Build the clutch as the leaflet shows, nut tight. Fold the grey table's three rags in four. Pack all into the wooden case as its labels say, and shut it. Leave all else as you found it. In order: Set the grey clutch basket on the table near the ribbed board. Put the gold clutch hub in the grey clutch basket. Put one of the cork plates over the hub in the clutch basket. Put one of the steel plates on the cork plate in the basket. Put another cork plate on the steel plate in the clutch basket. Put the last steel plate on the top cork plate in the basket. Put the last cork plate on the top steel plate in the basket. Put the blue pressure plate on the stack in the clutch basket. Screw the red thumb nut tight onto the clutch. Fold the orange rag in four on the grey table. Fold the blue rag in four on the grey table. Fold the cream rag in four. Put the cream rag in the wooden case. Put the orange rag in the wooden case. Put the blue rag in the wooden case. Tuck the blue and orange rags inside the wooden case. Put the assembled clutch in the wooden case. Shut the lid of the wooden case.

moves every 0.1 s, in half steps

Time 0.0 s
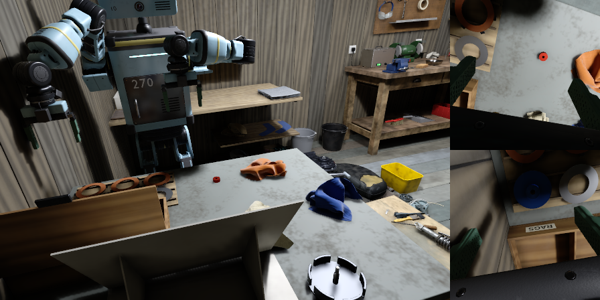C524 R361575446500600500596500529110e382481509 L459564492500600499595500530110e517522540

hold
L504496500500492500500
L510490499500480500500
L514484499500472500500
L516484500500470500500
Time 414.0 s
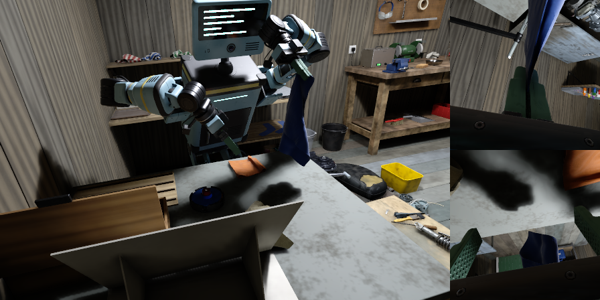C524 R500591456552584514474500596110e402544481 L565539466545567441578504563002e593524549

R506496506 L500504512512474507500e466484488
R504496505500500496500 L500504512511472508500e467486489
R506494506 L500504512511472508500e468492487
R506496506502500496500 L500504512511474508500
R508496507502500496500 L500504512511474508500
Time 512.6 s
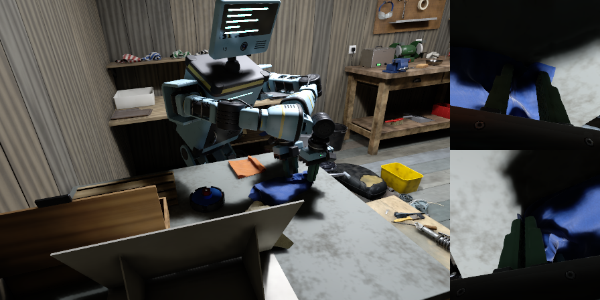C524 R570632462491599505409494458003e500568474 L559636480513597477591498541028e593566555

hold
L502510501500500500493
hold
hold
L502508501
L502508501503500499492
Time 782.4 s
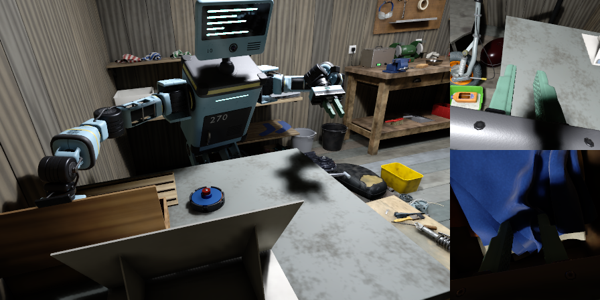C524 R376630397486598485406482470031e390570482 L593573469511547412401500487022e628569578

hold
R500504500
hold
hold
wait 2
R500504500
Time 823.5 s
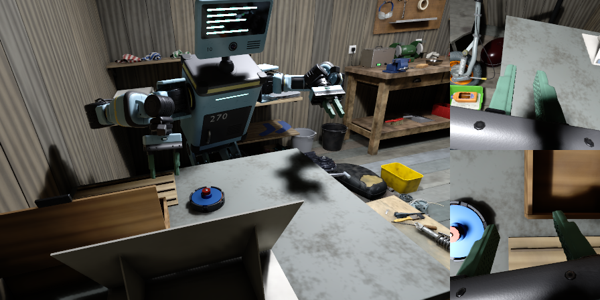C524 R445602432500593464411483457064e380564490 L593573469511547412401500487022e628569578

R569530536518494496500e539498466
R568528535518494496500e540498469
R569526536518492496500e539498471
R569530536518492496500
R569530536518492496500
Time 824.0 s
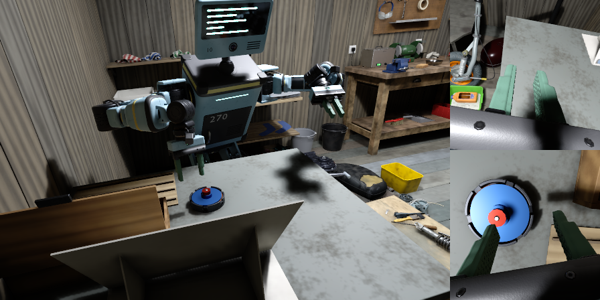C524 R464610441505598480414494449064e391564482 L593573469511547412401500487022e628569578

R567526532518494496500
R541516520
R514506508503498499500
hold
hold
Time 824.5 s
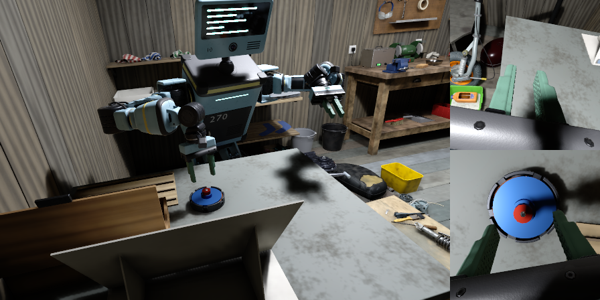C524 R473613446507599488416500446064e397565478 L593573469511547412401500487022e628569578

hold
hold
R502518501500500500493
R504538500
R506546501
R506544501501500498500
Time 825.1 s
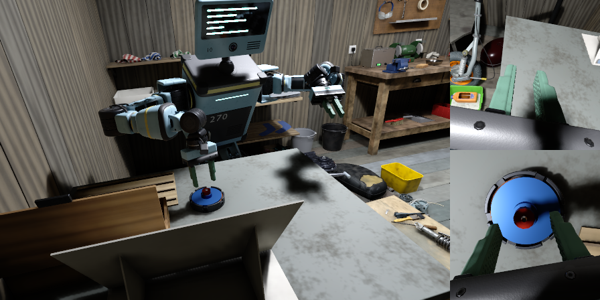C524 R474620446507599488416500446057e398568477 L593573469511547412401500487022e628569578

R504538502
R500532500
R500530500
R500528500
R500518500
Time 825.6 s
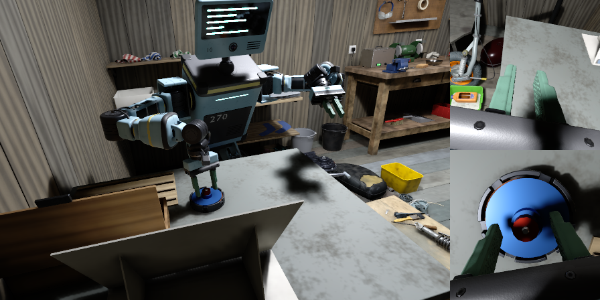C524 R475629446508599488416500446057e398571477 L593573469511547412401500487022e628569578

hold
hold
R500500500
R500502500e500494500
R500506500
R500506500500502500500
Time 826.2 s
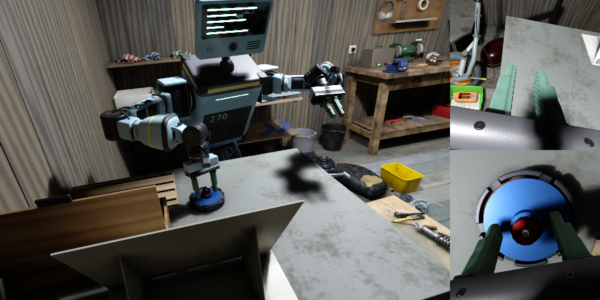C524 R475630446508599488416501446057e398571477 L593573469511547412401500487022e628569578

R499508502
R500506500499500502500
R500506500
hold
hold
hold
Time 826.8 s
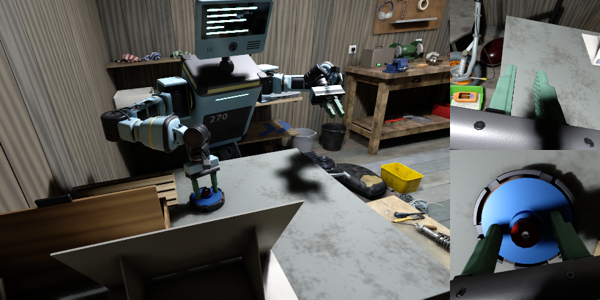C524 R475632446507599488415500447057e398572477 L593573469511547412401500487022e628569578

R500500500500500500460
R500500500500500500460
R500500500500500500460
R500500500500500500460
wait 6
R502496501
R502492501
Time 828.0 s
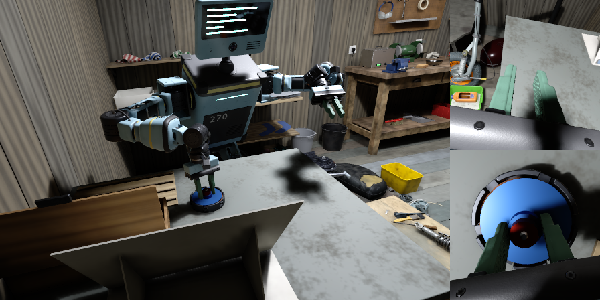C524 R474632446507599488415499447037e398572477 L593573469511547412401500487022e628569578

R502488501
R502482501501498498500
R502474501
R500464500
R500460500
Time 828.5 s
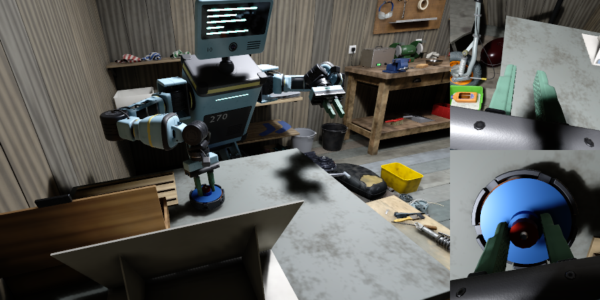C524 R474628446508599489416500446037e398571477 L593573469511547412401500487022e628569578

R502454501
R499466502
hold
R499492502
hold
hold
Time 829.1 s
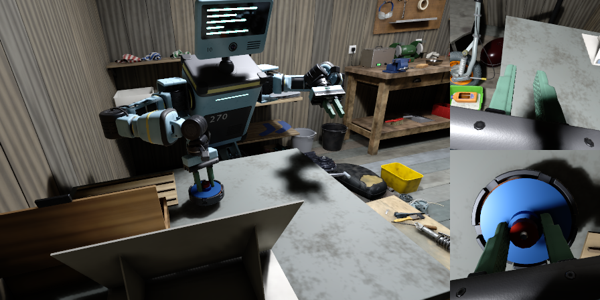C524 R474624446508599489416500446037e398569477 L593573468511547412401500487022e628569578

hold
R501488503
hold
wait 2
R494468499
R489446496
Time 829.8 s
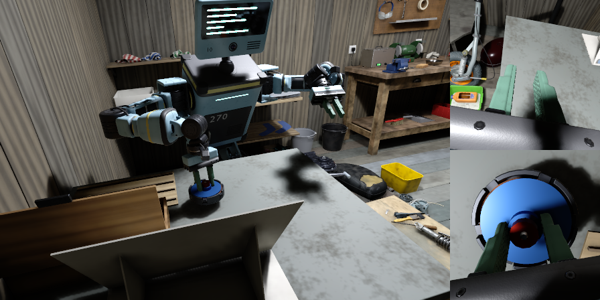C524 R474624446508599489416500446037e397569477 L593573469511547412401500487022e628569578

R488436493498502499500
R487440491
R477450480
R463458471e486484508
R456464467e483486511
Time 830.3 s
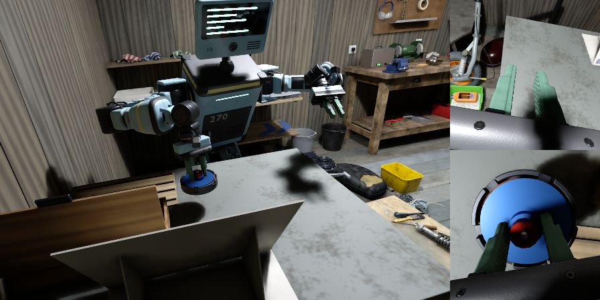C524 R468610441508599489415500447037e395565479 L593573469511547412401500487022e628569578

R457464465e483490511
R458474464e486494508
R458486461e490496506
R457490458e489498508
R457488458e493500505
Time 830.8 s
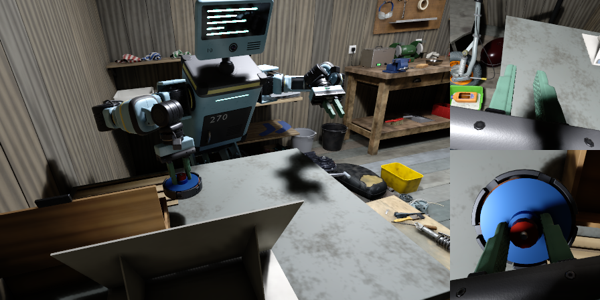C524 R457607431508599489416501447037e391564482 L593573468511547412401500487022e628569578

R456488460e493502505
R456488460e497496501
R457488458
R459490459
R459488459
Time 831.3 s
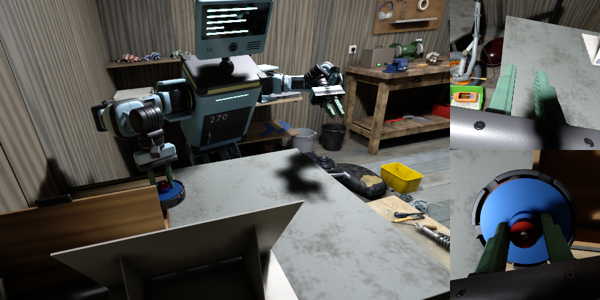C524 R445607419508599489415501447037e390564482 L593573468511547412401500487022e628569578

R459488459
R458488461
R459490462
R465490467
R472494476
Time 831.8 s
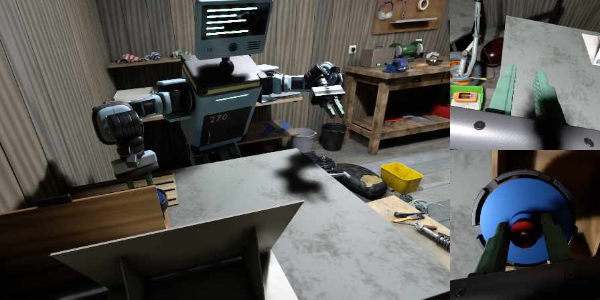C524 R434607408508599489415501447037e392564481 L593573468511547412401500487022e628569578

R475496479
R478496479
R478494479
R479494480
R486492488
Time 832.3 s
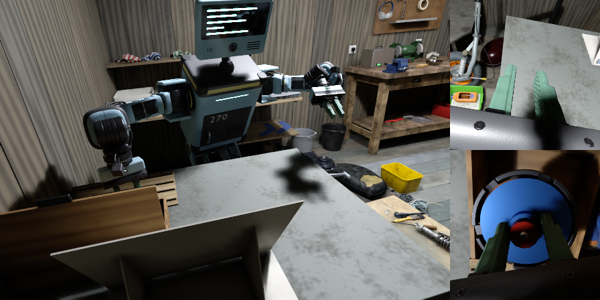C524 R427609402508599489415501447037e395565479 L593573468511547412401500487022e628569578

R496490498
hold
hold
hold
hold
R501506503
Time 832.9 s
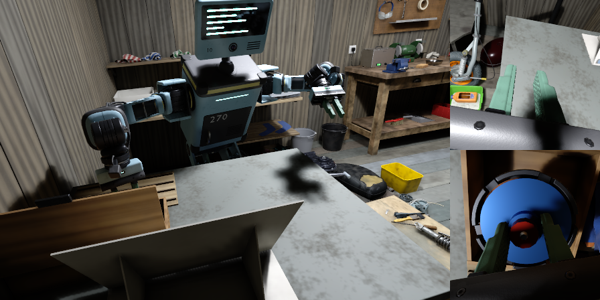C524 R426609401508599488415501447037e395565479 L593573468511547412401500487022e628569578

R501524503499500502500
R499534502
R499532502
R501532503
R500530504e497510501
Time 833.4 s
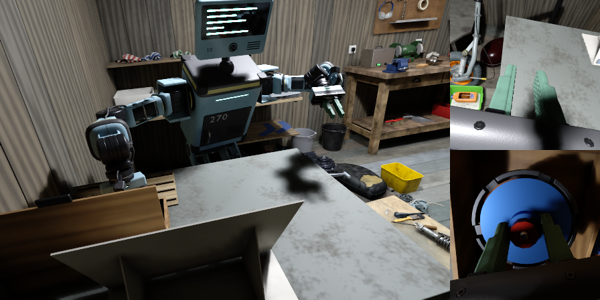C524 R426621401507599488415500447037e394569479 L593573468511547412401500487022e628569578

R501522503e500504500
R501514503e500502500
R501512503e496504503
R500512504e497504501
R499500502e501502498
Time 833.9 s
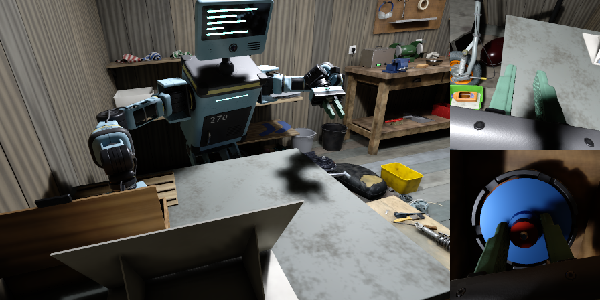C524 R426628401507599488415500447037e394571479 L593573468511547412401500487022e628569578

Re500496500
hold
hold
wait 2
R501490503
hold
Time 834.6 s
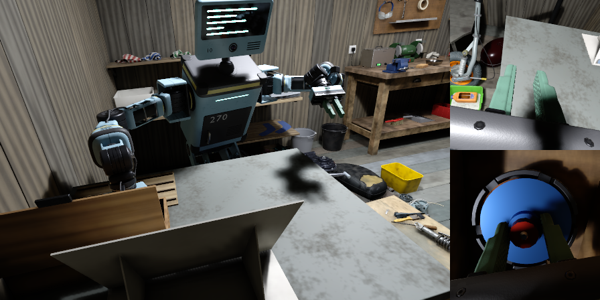C524 R426628401507599488415500447037e394571479 L593573468511547412401500487022e628569578

R501492503
R501494503
hold
R501492503
R501492503
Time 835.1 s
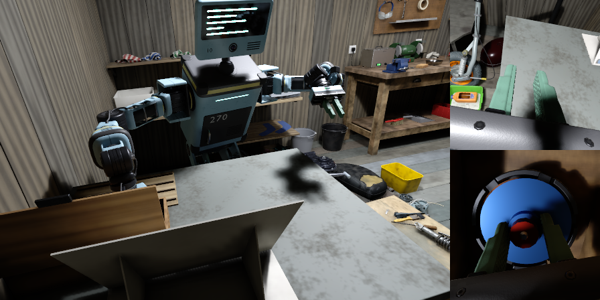C524 R426629401507599488415500447037e394571479 L593573468511547412401500487022e628569578

R501494503
R500492500
R500492500
R501492503498498499500
R501494503
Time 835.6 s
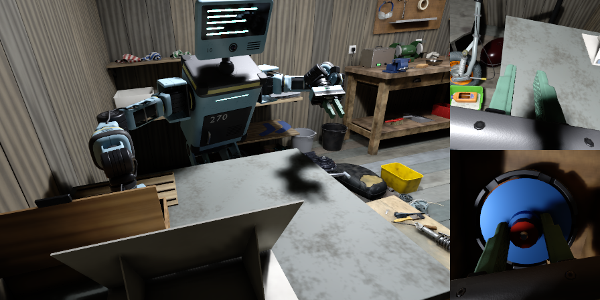C524 R426630401507599488416500446037e394572479 L593573468511547412401500487022e628569578

R501496503
R501498503
R501500503
hold
R499490502
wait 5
R501492503500502500500
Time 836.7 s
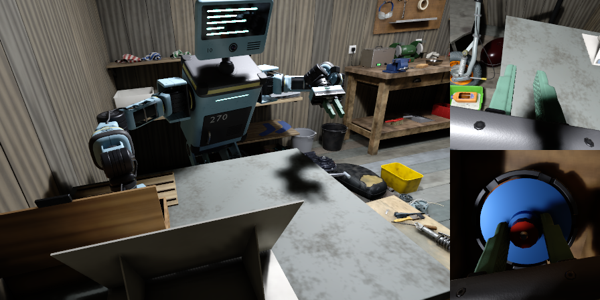C524 R426630401507599488416500446037e394572479 L593573469511547412401500487022e628569578

R502502501500502500520
hold
hold
hold
hold
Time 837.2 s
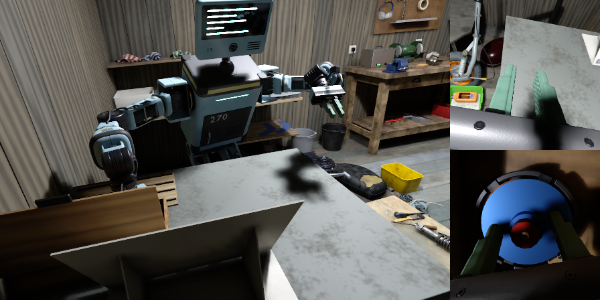C524 R427630401507599488415500447057e394572479 L593573469511547412401500487022e628569578

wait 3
R499500502
R499484502
R500466500
R501456498
R500458500500500500509
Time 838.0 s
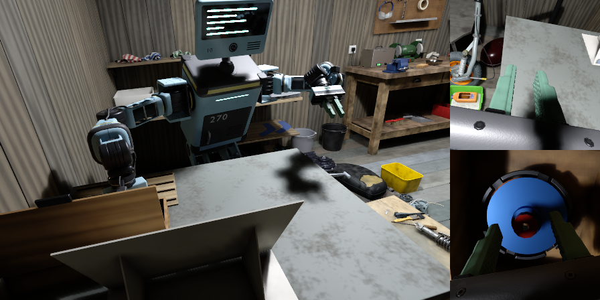C524 R427624401507599488415500447057e394570479 L593573469511547412401500487022e628569578

R498458504496502495500
R497460505490504492500
R496460507488506493500
R498460508486504492500
R498462508487504491500
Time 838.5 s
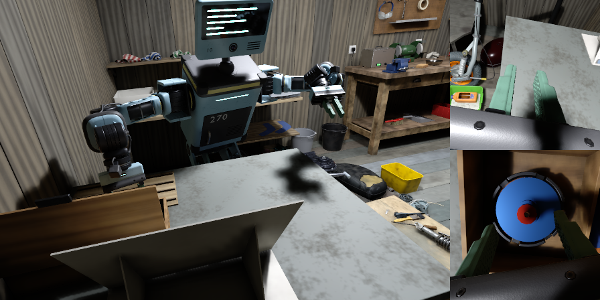C524 R426612403513597478414500450066e387568484 L593573469511547412401500487022e628569578

R497464505489504492500
R498476504
R499492502498502499500
hold
hold
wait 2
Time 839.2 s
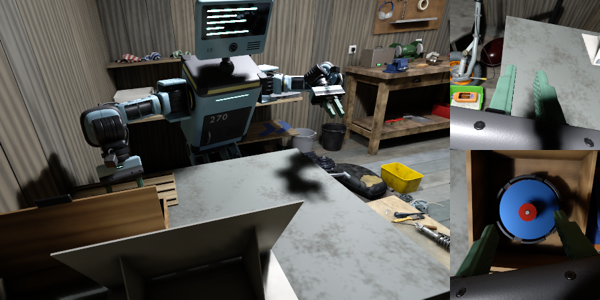C524 R426608404515595473412500452066e384567486 L593573469511547412401500487022e628569578

R500502500
hold
hold
hold
R499486497496510495500
R497470496491520491500
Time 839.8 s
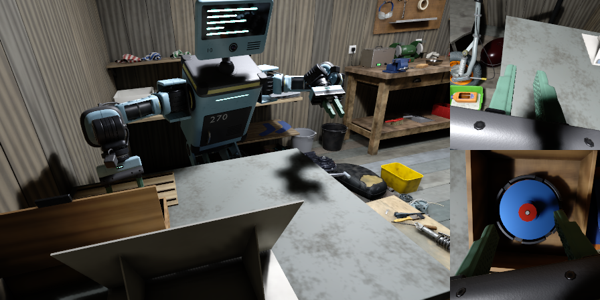C524 R426608404515595473412500452066e383567487 L593573469511547412401500487022e628569578

R496462495492524489500
R494462494492526489500
R496464491492526489500
R497464489492524489500
R497464489492524489500
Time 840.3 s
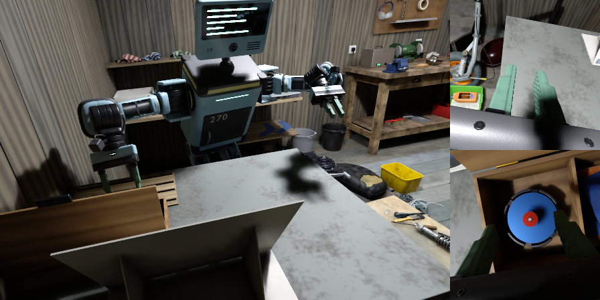C524 R425597401517591461403507475066e381566489 L593573469511547412401500487022e628569578

R495466488492526489500
R496466486492526489500
R494466485492524489500
R497466485492524489500
R496466482491526491500
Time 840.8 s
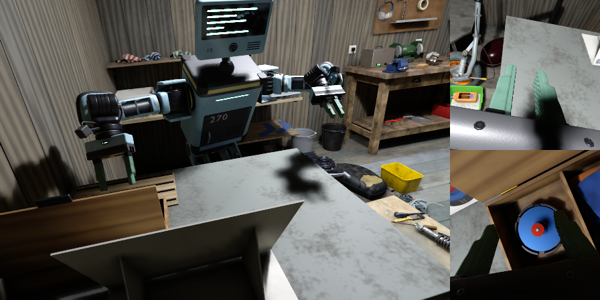C524 R423589398516586452401516496066e380564490 L593573469511547412401500487022e628569578

R496468482491526491500e503488499
R494470481492524489500
R495470479492524489500
R495472479492526489500
R496470477491526488500
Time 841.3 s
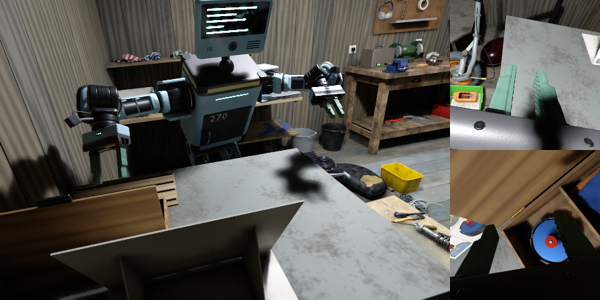C524 R422580393511580442406527520066e382562488 L593573469511547412401500487022e628568578

R496472477490524490500
R494474478491524491500
R494476478492526489500
R495478477492526489500
R496478477492524489500
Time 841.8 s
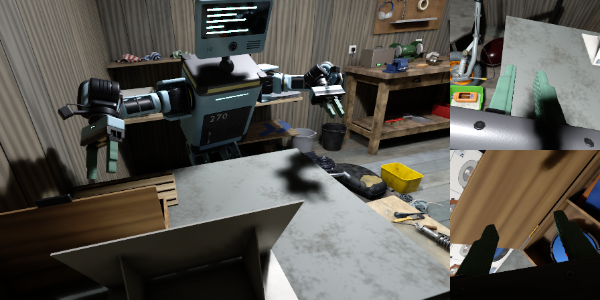C524 R420573386504575434416538538066e385561486 L593573469511547412401500487022e628568578

R495478477492524489500
R495478477492526489500
R495482477491526491500
R496484477491524491500
R495486477492526489500e518488492
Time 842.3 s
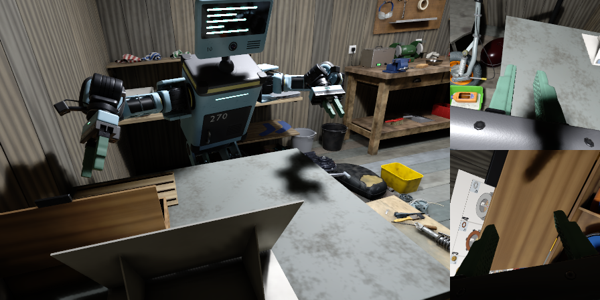C524 R419568380495570428431549553066e390559483 L593573469511547412401500487022e628568578

R495486477492526489500
R494488478491526491500
R495488479491524491500
R494494478492524489500
R494496478492524489500
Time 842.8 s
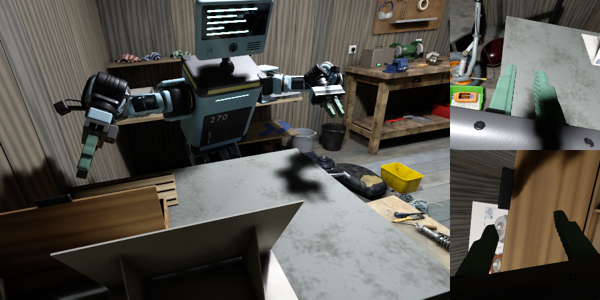C524 R418565374484565426450559563066e396557480 L593573469511547412401500487022e628569578

R494498481492526489500
R496498482492526489500
R494500481491526491500
R493504483491524491500
R494508485492524489500
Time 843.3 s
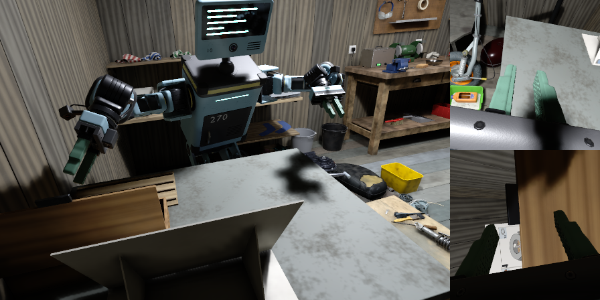C524 R416565370474562426470567567066e402557476 L593573469511547412401500487022e628569578

R493508487492524489500
R498504492494516494500
hold
R500500500500500500500
hold
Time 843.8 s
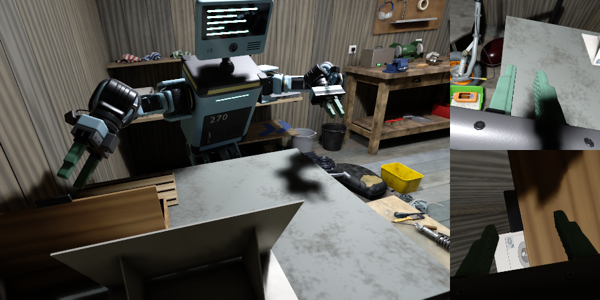C524 R415566367467560427483572567066e405557475 L593573469511547412401500487022e628569578

hold
R497502496
R497506494
R496508491
R498508492
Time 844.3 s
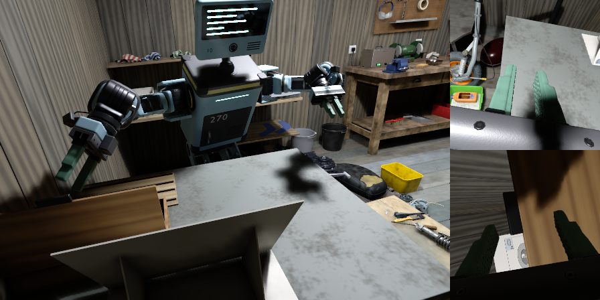C524 R414567366467560427483572567066e406557475 L593573469511547412401500487022e628569578

R498508492
R496508491
R496506491
R495508493
R497508494
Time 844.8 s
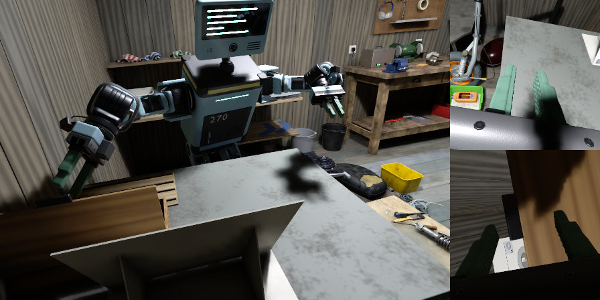C524 R414569364467560427483572567066e408558474 L593573469511547412401500487022e628569578

R496508491
R496506491
R498506492
R497506494
R496508491
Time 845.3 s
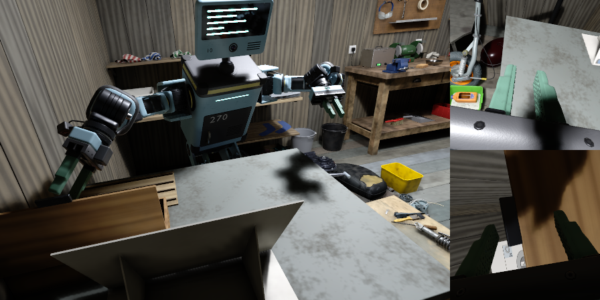C524 R413571362467561427483572567066e410558473 L593573469511547412401500487022e628569578

R496508491
R498506492
R497506494
R495508493
R496508491501500498500
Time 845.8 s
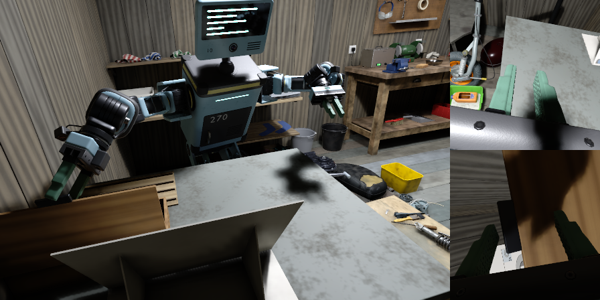C524 R411573360467560427483572567066e412559472 L593573469511547412401500487022e628569578

R496508491
R496506491
R498506492
R497508494
R495508493
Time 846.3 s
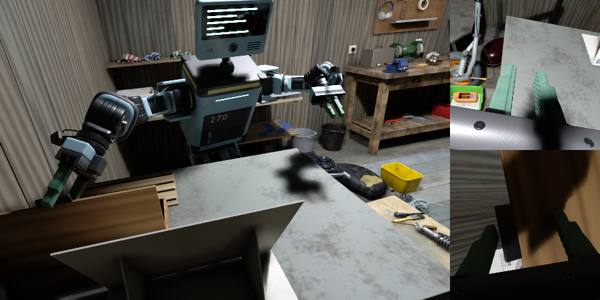C524 R410575357468561428484572568066e416559471 L593573469511547412401500487022e628569578

R495506493
hold
hold
R500500500
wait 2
R501498503
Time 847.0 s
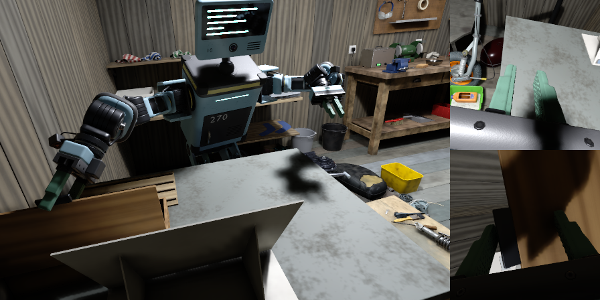C524 R410576357468561428484572568066e417559471 L593573469511547412401500487022e628569578

R502496505500498500496
R498494508
R497494510498500499492
R496494511499500497500
R498496512501498498494
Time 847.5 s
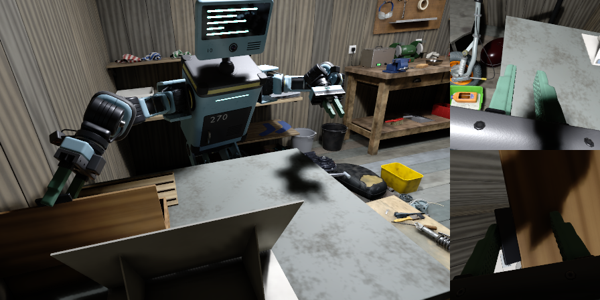C524 R409574359469561427484572567057e412559472 L593573469511547412401500487022e628569578

R498494512
R497498514501498498497
R496496516
R495498518503498499496
R495496518
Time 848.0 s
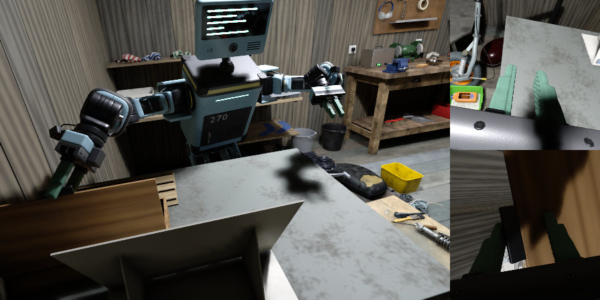C524 R409572363471562427483572567045e405559474 L593573469511547412401500487022e628569578

R495498518501498498497
R495496518
R494498519501498498497
R495496522501498498500
R495496522501498498497
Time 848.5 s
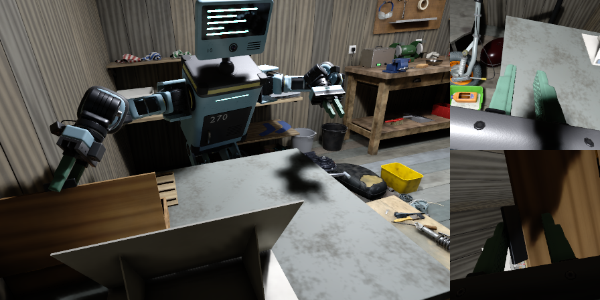C524 R407572368473563427483572568039e398560478 L593573469511547412401500487022e628569578

R496496520501498498500
R495498522501498498497
R495498522499496497500
R494500524500496496500
R493500526
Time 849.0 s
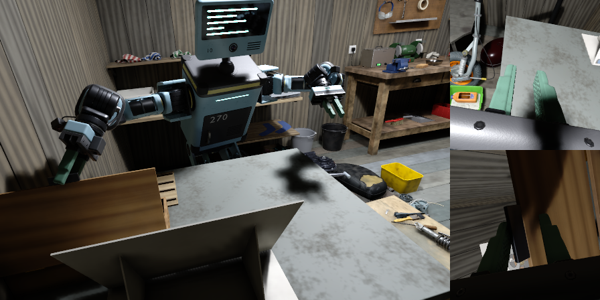C524 R406571374477563426483572567033e391562482 L593573469511547412401500487022e628569578

R493502526501498498495
R495504527501498498500e473500520
R495504527502496496500e472498521
R495504527
R493508526501498498496
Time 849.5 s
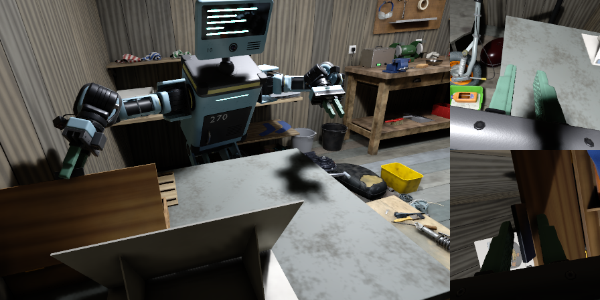C524 R404572382480564426483572567028e384562487 L593573469511547412401500487022e628569578

R493508526499498497500
R493508526500496496500
R495510527
R496510525499498497497
R495510522497498496500
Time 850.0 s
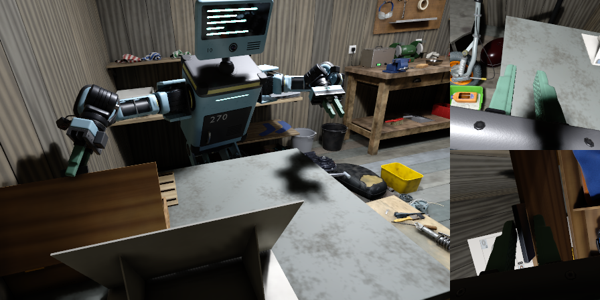C524 R403574388482565426483572567021e377564493 L593573469511547412401500487022e628569578

R495510522497496496500
R496510520
R495510518499498497497
R498508512
R497506510
